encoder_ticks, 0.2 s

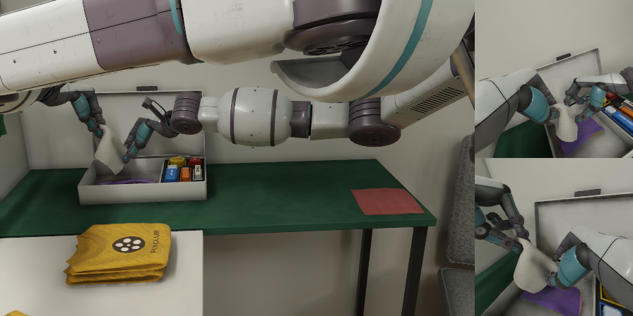R joints 70 6 -67 69 7 -44 97, 877 245 94, 27 59 -76, 96 -22 17, 20, tips 21 30 153, 23 86 155, 9 54 93. L joints 89 50 -81 66 127 -40 -35, 880 314 171, 2 -41 -91, -84 48 -24, 0, tips 20 -46 154, 25 -65 155, 9 -56 78. Torso joints 516. Base. Camera -345 500 519, 84 -41 -35, -44 -90 -1
2845,2112,1286,2836,2132,1548,3150,20,21,30,153,23,86,155,9,54,93,3059,2619,1124,2793,3488,1590,1652,0,20,-46,154,25,-65,155,9,-56,78,516,0,0,2048

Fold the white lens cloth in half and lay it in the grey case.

2844,2103,1284,2821,2127,1557,3156,20,22,29,153,22,86,155,8,54,93,3059,2619,1124,2794,3489,1590,1652,0,22,-57,150,27,-54,151,9,-56,79,516,0,0,2048
